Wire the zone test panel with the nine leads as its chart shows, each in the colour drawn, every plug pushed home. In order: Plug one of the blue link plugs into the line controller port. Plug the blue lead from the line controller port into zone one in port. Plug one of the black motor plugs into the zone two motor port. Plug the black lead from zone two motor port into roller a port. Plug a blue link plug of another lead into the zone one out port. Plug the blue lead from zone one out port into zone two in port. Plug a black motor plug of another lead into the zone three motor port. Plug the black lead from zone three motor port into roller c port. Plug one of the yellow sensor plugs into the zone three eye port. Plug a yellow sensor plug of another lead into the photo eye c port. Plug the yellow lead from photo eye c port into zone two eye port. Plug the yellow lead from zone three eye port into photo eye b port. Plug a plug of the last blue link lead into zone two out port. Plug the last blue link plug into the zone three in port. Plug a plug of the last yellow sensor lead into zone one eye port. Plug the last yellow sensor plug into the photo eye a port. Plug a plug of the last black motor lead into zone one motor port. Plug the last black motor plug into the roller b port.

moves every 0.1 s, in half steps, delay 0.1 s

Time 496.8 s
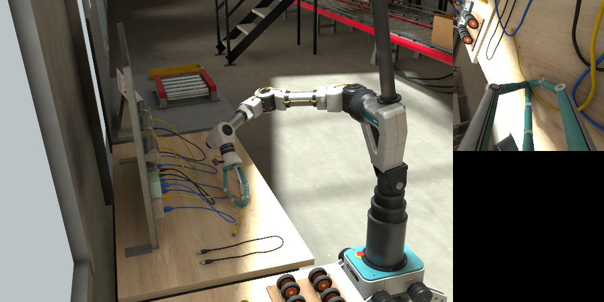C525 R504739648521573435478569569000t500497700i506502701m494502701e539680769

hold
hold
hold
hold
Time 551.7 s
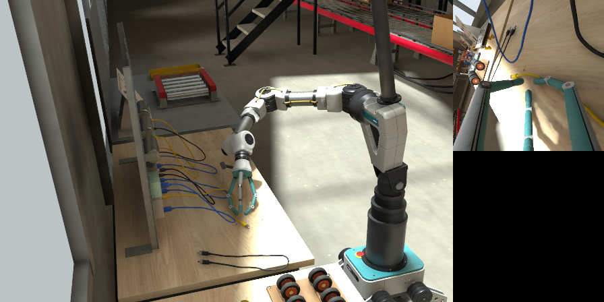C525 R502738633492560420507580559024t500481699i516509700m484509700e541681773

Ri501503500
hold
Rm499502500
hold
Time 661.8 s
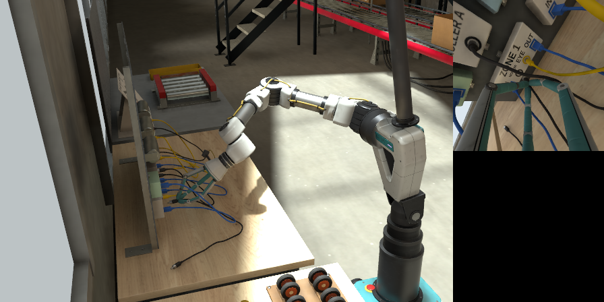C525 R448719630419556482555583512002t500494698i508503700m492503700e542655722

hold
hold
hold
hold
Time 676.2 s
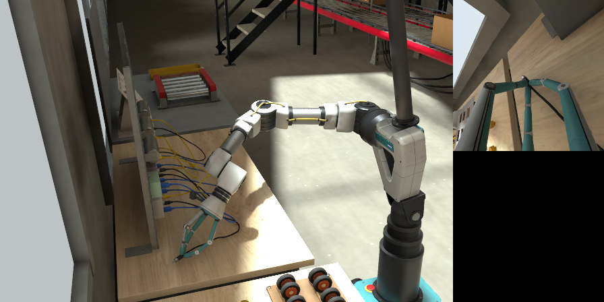C525 R459731569439562450548578540004t500492698i508503699m492503699e531663687

R605468535494520507500
R609466535495520504500t500501500m507498498
R615466537497520503500e507476523
R615466537501518502500e508468519
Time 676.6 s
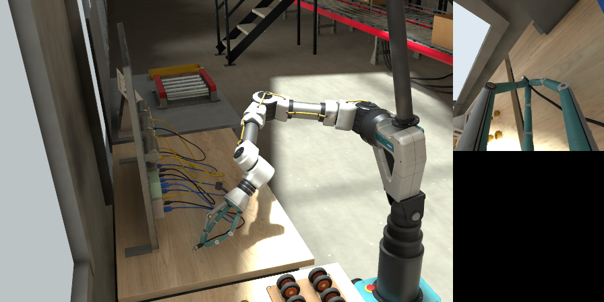C525 R476726576432559456549581532003t500493698i509503699m493503700e532658694

R615466539502518499500e507468508
R610464548502518499500e509466511
R601458558502520499500m507497498
R584450574500516500500
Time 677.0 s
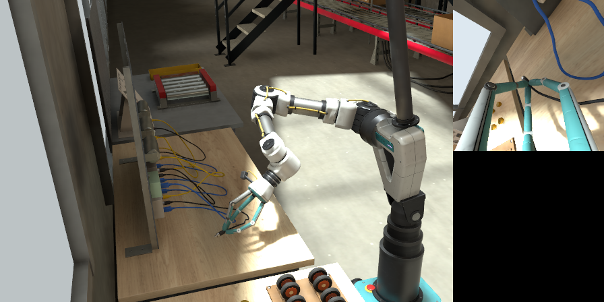C525 R494720584428558463552581527003t500493698i509503699m493503700e533652695

R564442588500512500500
R538440603500510500500e533464597
R519436609502508499500
R507434612502508499500
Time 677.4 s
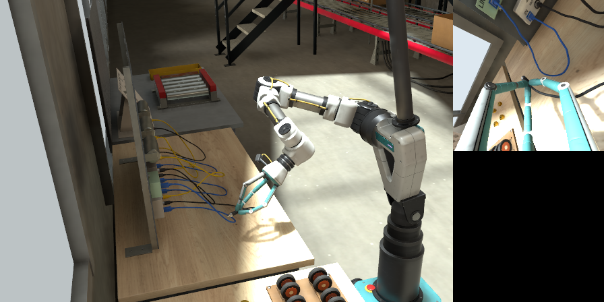C525 R502711601425558468553581523003t500493698i509503699m493502700e538646709

R501434612502506499500
R494438613500506500500e566492624
R488440613500506500500e572502624
R480444610500508500500e574510617
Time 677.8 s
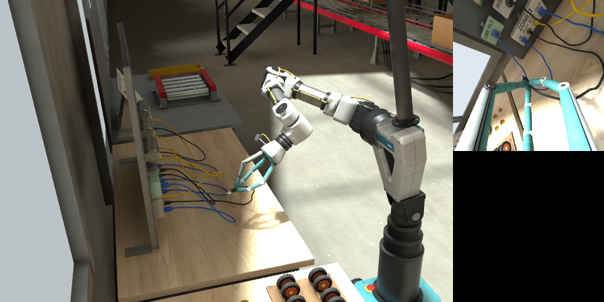C525 R501700620424558470554581521003t500493698i509503699m493502700e548644729

R471446609502508499500e574518608
R466450607502508499500e576522601
R460454607502508499500e575530593
R454458605500508500500i493498498e573534584
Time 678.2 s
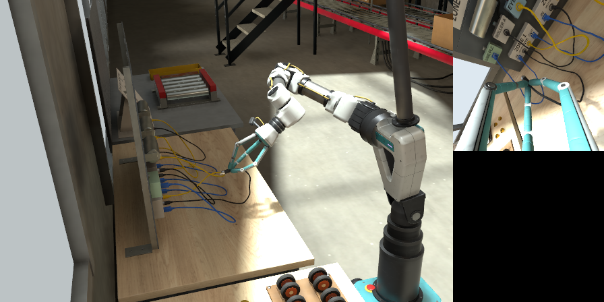C525 R495692638424559474556581519003t500493698i509503699m493502700e560647745

R453458606500508500500
R453458606501508502500t500501499
R452460604501508502500
R446466600501508502500
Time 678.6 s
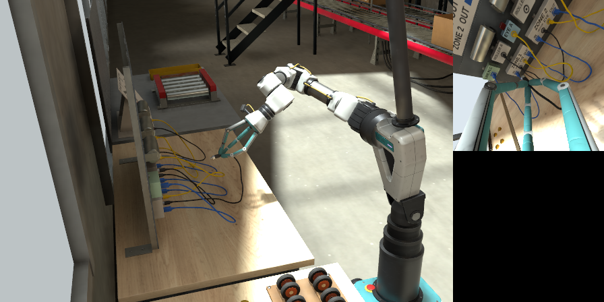C525 R487686656422559477556581517003t500492698i509503699m493502700e571652757

R440472591501508502500
R438482581
R438488571499504503500e525520518
R437496563499504503500e519514514
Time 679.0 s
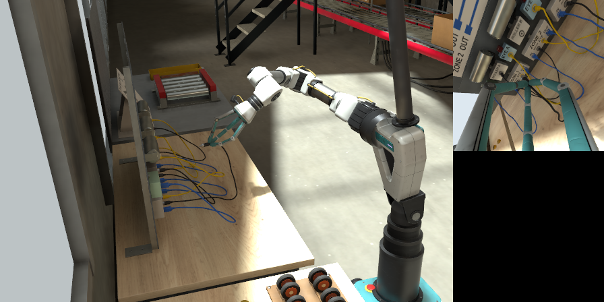C525 R476683671421558480556581515003t500492698i509503699m493502700e576657761

R435500557500504504500
R433502553
R431506552500504504500
R429506548
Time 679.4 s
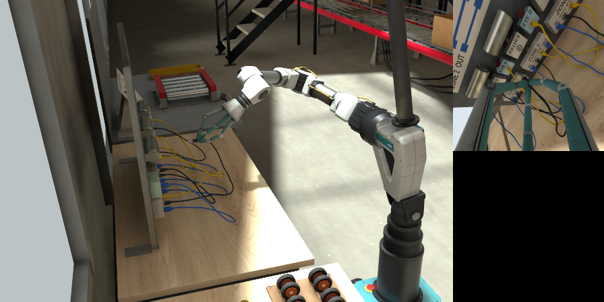C525 R464683680420557481555582514003t500492698i509503699m493502700e577658762

R429508542
R430508531499502503500
R434510518
R440510507
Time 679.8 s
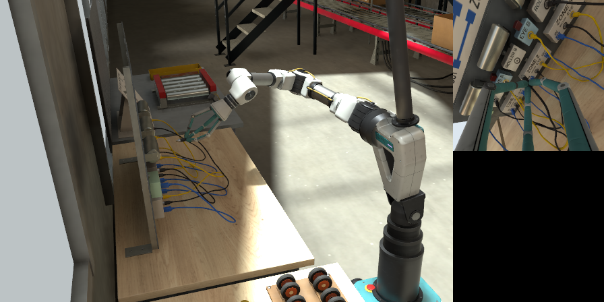C525 R452685687419556481555583512003t500492698i509503699m493502700e575659761

R444510499e468490479
R446512494
R447512491
R449512491
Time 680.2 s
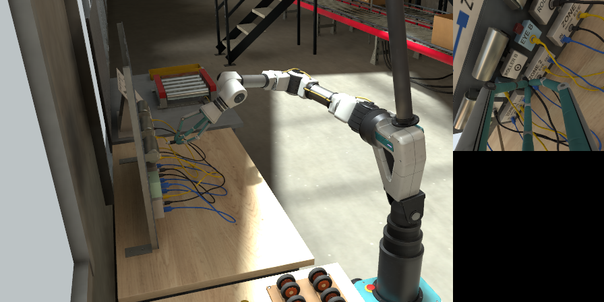C525 R442687686419556481555583512003t500492698i509503699m493502700e569657757

R451512492
R467508492
hold
hold
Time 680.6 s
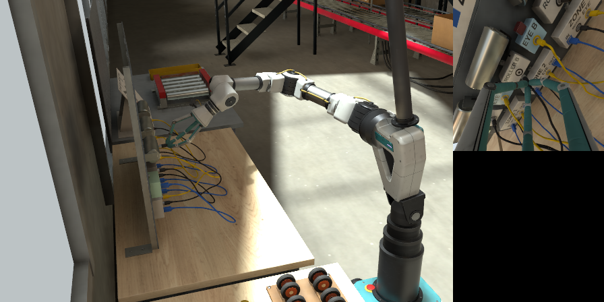C525 R435690685419556481555583512003t500492698i509503699m493502700e565657753

hold
hold
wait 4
R495496493
R487496488
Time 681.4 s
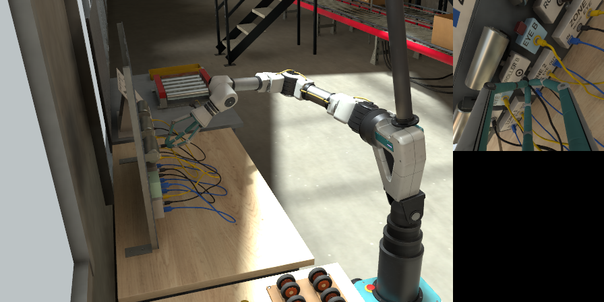C525 R435689685419556481554583512003t500492698i509503699m493502700e565657753

R482496488
R485498489
R486496493
R489496494
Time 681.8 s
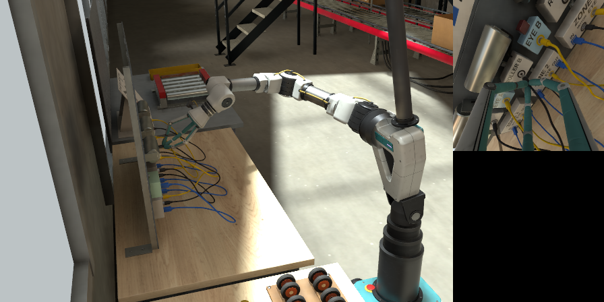C525 R432690684419556481555583512003t500492698i509503699m493502700e562657751

R490498497501500502500
R493500499500500504500
R494502500499500509500t500501500
R492504501497500514500
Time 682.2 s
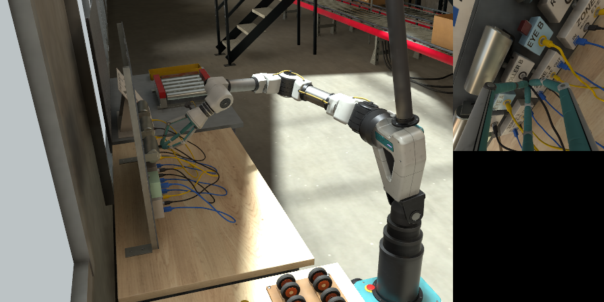C525 R430690684418554481553584512003t500493698i508503699m493502700e562657750

R492506501497500519500
R492506501496500521500
R492504497496500521500
R491502495496500521500
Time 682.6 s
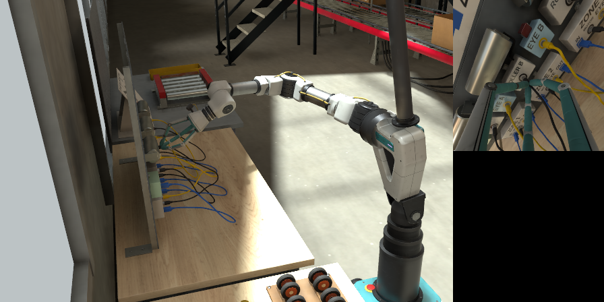C525 R429690685413545480544589510002t500495697i509504700m493503700e564660753

hold
hold
hold
R494500496
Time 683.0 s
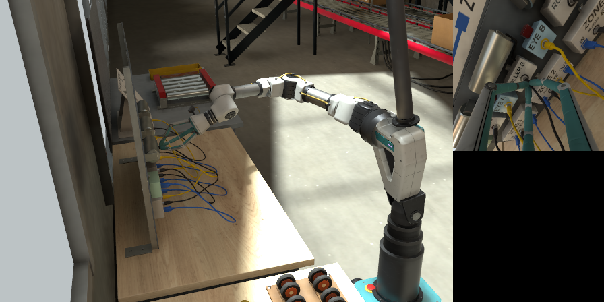C525 R429690684411540480539592509002t500495697i509504699m493504700e565661753

R494498496
hold
R494496496t500502500i489495497m511494496
R493494494
R491490493
R486490493i489495496
R484490493t500502499m512493495
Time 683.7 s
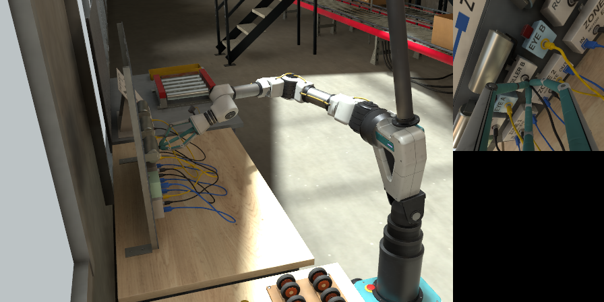C525 R429690684411540480539592509002t500496697i509504700m493505700e564661753

R482494494i487494495m512492495
R487494495499500503500t500503499i486493495m514491495
Rt500503499m515491494
hold
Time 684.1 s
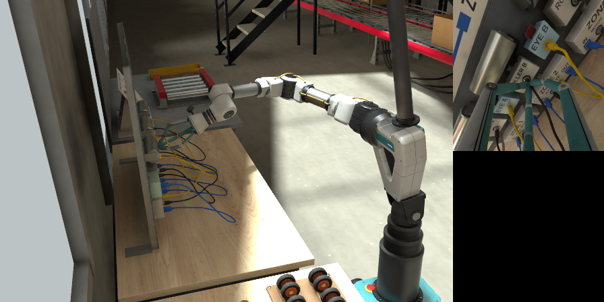C525 R428689684411540480539592509002t500497697i509505700m492506700e563661752

Ri486492494
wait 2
R495496498t500501500i488493495m513491495
R502496499t500494502i495497498m504496498
R509496501t500487503i504502500m495501500e507500506
R515494500t500485503i507504500m492504500e509496507
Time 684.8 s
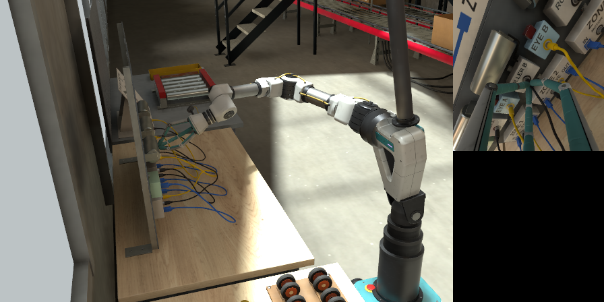C525 R428689684410539480538592509007t500491698i509505699m491506699e564661753

R527488502i508505500m491504500
R538476504i504503500m495503500
R549464510i501501500
R558452511m501500500
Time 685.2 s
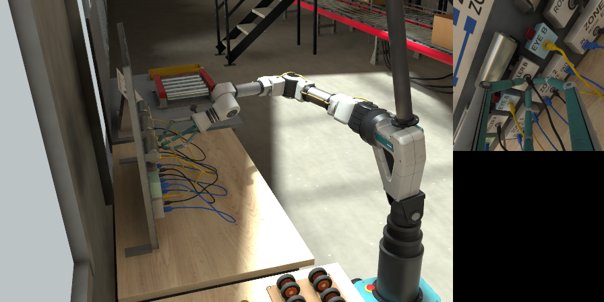C525 R432687685410539480538592509025t500482700i516510699m483510699e567660756

R572436512
R584424515
R591416517
R594416518
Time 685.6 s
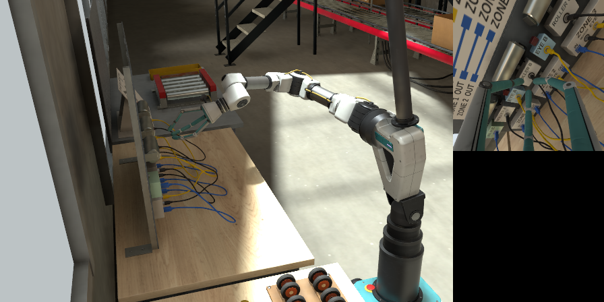C525 R445675688410538480538592508024t500482700i516510699m484509699e576660762

R592416519
R589416518
R578428516
R563444511
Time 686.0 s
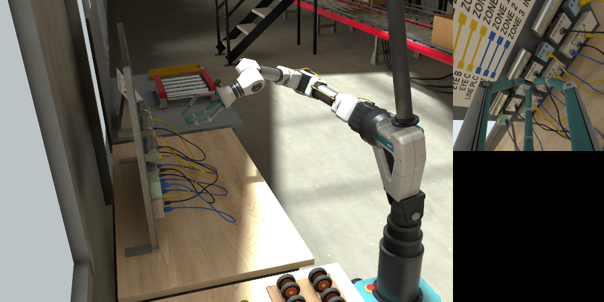C525 R459662691410539480538592508024t500482700i516510699m484509699e584661766

R540464503
hold
hold
R504496498
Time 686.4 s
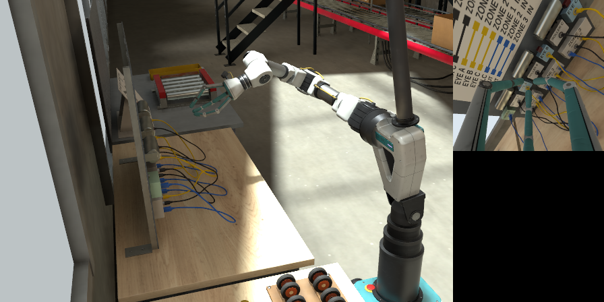C525 R464658692410539480538592509024t500482700i516510699m484509699e586661767

hold
hold
hold
hold
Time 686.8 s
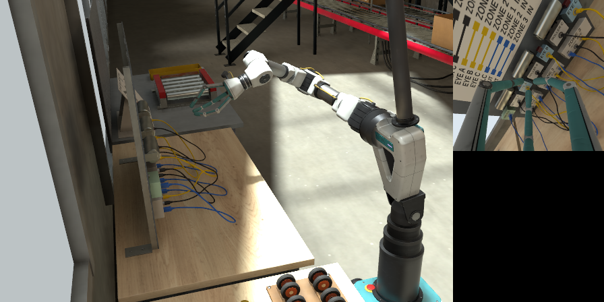C525 R464658692410539480538592509024t500482700i516510699m484509699e586661767

hold
hold
hold
hold
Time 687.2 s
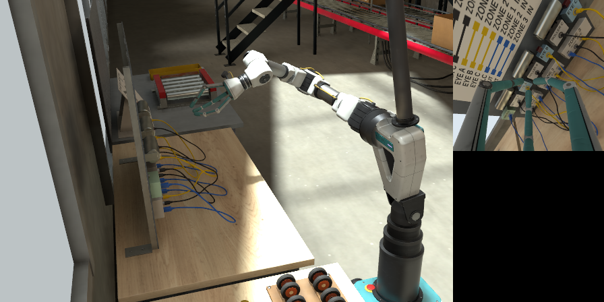C525 R464658692410539480538592509024t500482700i516510699m484509699e586662767

done
